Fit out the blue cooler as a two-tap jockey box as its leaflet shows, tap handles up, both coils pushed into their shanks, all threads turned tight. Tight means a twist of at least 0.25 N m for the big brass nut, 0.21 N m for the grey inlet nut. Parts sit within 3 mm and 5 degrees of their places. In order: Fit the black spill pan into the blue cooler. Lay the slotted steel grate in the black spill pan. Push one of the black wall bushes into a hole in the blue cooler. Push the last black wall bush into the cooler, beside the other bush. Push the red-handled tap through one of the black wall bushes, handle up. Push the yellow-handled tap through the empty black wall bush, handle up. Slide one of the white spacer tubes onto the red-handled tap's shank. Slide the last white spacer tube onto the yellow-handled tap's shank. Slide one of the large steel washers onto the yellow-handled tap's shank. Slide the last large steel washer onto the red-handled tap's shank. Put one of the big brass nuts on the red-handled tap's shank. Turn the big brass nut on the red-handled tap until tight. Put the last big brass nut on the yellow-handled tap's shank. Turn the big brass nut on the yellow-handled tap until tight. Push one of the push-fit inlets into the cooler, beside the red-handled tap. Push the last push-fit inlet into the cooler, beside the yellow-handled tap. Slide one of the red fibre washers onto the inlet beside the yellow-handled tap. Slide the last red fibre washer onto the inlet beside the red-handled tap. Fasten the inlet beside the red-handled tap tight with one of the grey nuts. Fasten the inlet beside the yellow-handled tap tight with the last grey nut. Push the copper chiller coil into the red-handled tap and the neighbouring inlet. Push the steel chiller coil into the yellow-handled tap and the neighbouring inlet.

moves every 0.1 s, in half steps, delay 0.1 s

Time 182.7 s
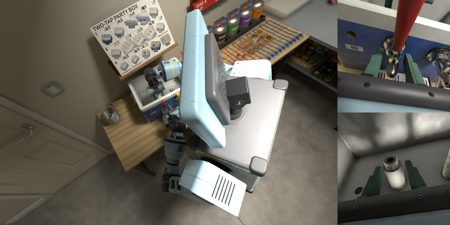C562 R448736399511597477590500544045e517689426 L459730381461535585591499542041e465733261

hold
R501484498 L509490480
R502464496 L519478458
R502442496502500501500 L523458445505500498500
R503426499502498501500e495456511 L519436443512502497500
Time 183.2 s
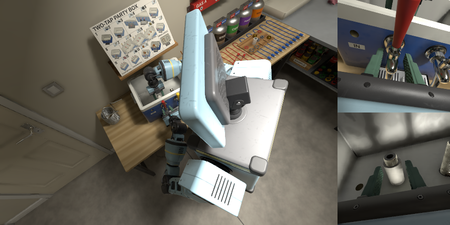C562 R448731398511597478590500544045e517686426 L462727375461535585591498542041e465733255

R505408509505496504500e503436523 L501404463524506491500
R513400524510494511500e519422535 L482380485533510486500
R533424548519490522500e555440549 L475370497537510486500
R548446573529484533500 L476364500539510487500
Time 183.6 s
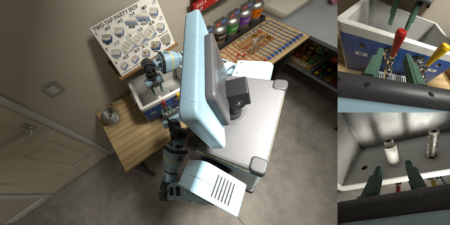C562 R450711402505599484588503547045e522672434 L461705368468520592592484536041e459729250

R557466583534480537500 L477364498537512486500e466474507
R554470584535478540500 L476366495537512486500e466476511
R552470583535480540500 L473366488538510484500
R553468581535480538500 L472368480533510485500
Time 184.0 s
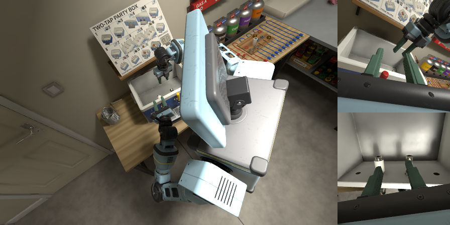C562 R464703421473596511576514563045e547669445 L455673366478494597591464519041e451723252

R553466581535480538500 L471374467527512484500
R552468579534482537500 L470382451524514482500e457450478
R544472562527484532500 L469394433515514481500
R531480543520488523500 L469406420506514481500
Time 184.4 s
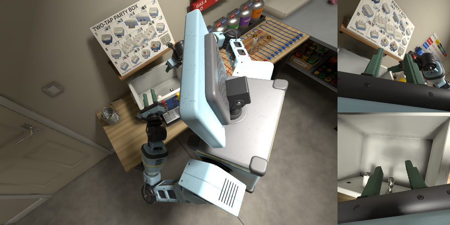C562 R474697436449582526564516575045e575667448 L449650358485481597587451504041e441711247

R516488523512494512500 L468422406499514482500
L471444401492514483500e484404372
L476460403487514485500e504404366
L480472409483514488500e521420382
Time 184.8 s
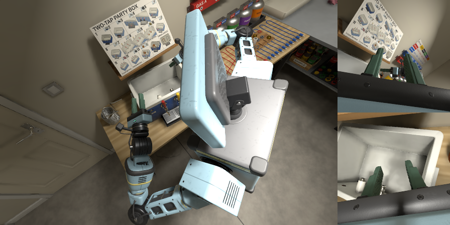C562 R477694440442576529559515579045e581666447 L443636338493486599580440497041e436691222

L483480411481514489500e527458416
L484484405477514487500e529490447
L481488392474514486500e531492451
L476498384471510482500e539478439
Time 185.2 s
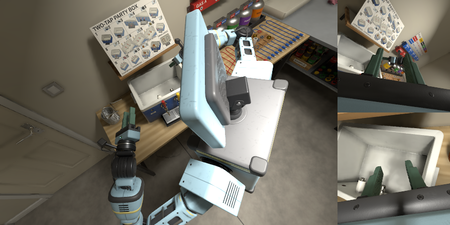C562 R477694440442576529559515579045e581666447 L438632318501502600575433500041e443684206

R500502500 L470512378467504481500
L464532382462492476500
L456554390459478475500
L451576410457466474500
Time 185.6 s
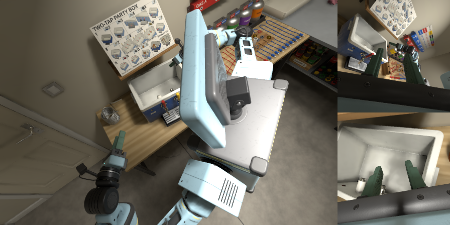C562 R477695440442576529559515579045e581666447 L429637290499529596561425524041e454678192

L451592429458458476500
L451600449461452480500
L452604461463448481500
L456606467465446484500
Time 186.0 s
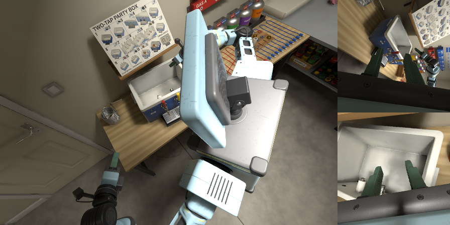C562 R477695440442576529559515579045e581666447 L420654278479553582539428557041e460680188

L459606470466444487500
L461604471467444485500
L463600470467446485500
L466590473470450489500e503422484
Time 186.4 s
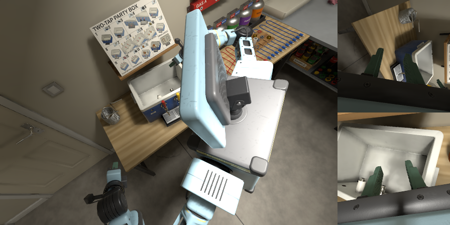C562 R477695440442576529559515579045e581666447 L410679271457576549498445583041e463677185

L471580478474456490500e502384486
L476572480476460491500
L480558482479466493500
L486544487485476493500
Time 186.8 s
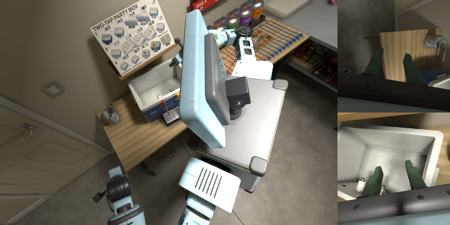C562 R477694440442576529559515579045e581666447 L405695267452585520469462587041e462648185

L494520495495488498500
hold
L501500498
hold
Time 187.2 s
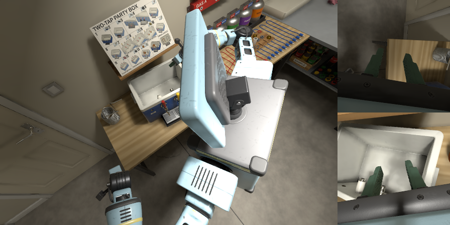C562 R477695440442576529559515579045e581666447 L404698266452586516463464586041e461644187

B500499499
B501497495
B502493489
B503488481
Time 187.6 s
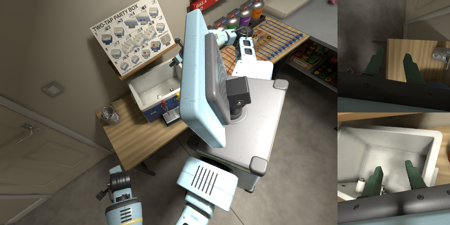C562 R478694441442576530560515578045e583666448 L404698268452586516464464586041e459644190

B504483474
B506479468
B506476463
B507473457
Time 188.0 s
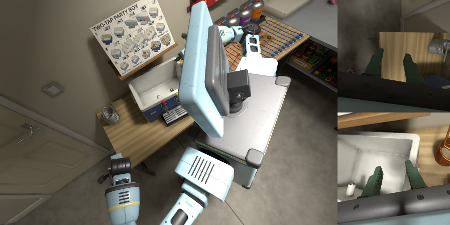C562 R494695456446576535568515572045e598666452 L403698291454586521473464589041e451644206

B507470452
B508467449
B508465446
B508463443
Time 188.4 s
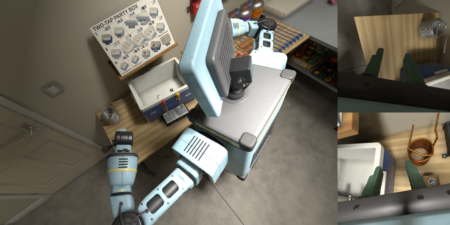C562 R521695476451576543578515561045e624666455 L406698326458586527487464593041e441644235

B508462440
B509461440
B509461440
B509462441
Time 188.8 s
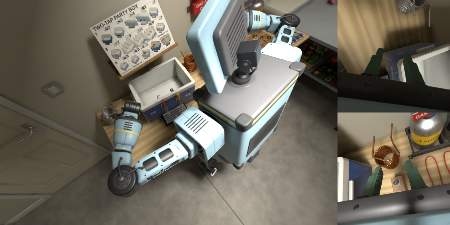C562 R553695491459576550586515548045e654666455 L415698361463586534502464593041e435644271

B508463442
L501500498500500500500 B508465445
B508467448
B507469452
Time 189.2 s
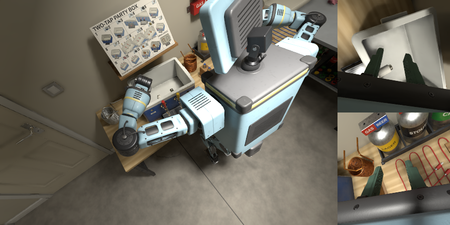C562 R593695503469576557594515531045e682666449 L434698402470587540519465592041e435643305

B507472456
B506476461
B505479467
L498500499 B504483473
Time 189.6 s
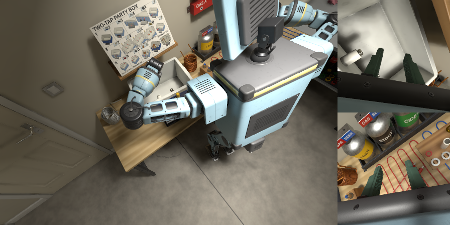C562 R617695506475576560597515520045e701666442 L447698423474587543529465589041e439643328

B504487480
B503491487
B501496494
hold
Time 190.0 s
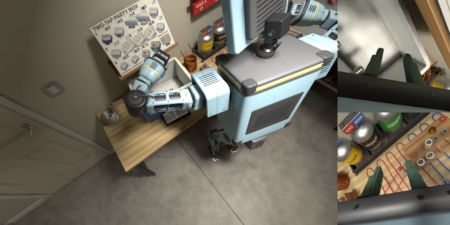C562 R629695507479576561598515515045e708666439 L455698433476587544534465587041e441643337

hold
hold
hold
hold
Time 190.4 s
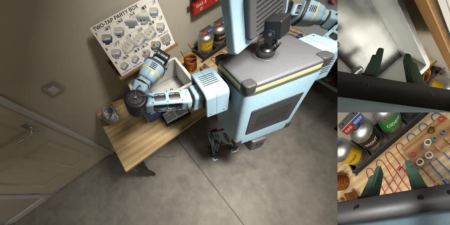C562 R628695507479576561598515515045e708666439 L455698433477587544534465587041e440643337

hold
hold
R496518518502492510500
R493540539503482521503
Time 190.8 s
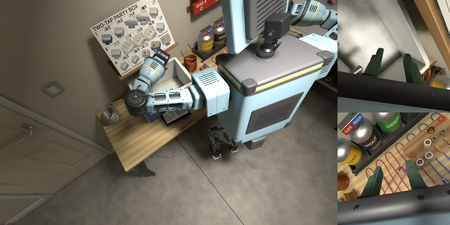C562 R628695507478576561597516516045e708666438 L455698433477587544534464587041e441643337

R499564555506476529500
R509576561512476532500
R535584558516482527500
R555582549519488520500
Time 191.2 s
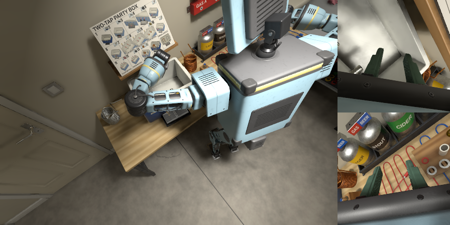C562 R629709519453565560588534533048e711669433 L455698433477587544534465587041e441643337

R566578539523494513500
R568576533523498508500
R552556526518500504503
R529534518513500501500
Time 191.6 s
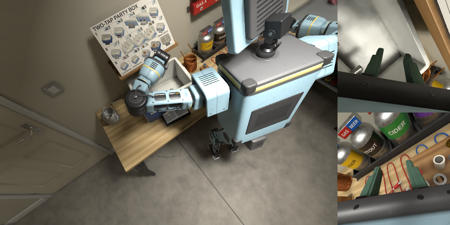C562 R643726527445550567584535542051e713672430 L455698433477587544534465587041e441643337

R517520512509500500500
R515518511507502499500
R515520511505502498500
R512520512507500499500
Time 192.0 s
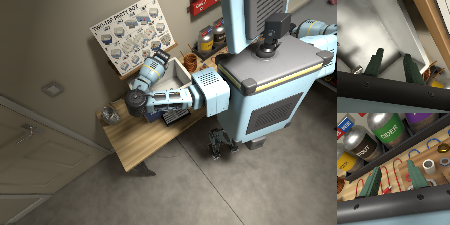C562 R646730530446547570584532543051e712674431 L455698433477587544534464587041e441643337

R512518512507500499500e495516502 Le498500499
R512518512507500499500
R515518511507500499500
R516516518512500499500e490556482 Le498496499
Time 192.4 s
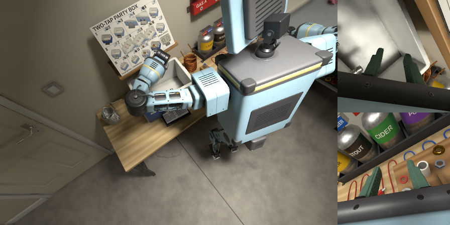C562 R649734533447543573585528545051e712677432 L455697433476586545534464587041e440646337

R514540531519502491500e475592482
R524544553533508486500e457620478 Le499476497
R530596551532510482500e434660476
R531596554534512478500e417672471
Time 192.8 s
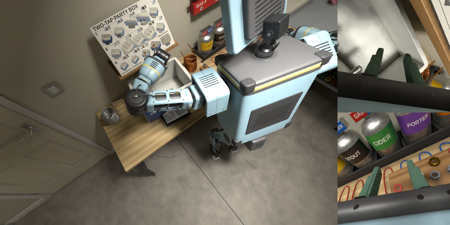C562 R649737540450534580587516547051e707692430 L455698433477586544534464587041e441643337

R530590549534514478500
R528562526520512485500
R510520507
hold
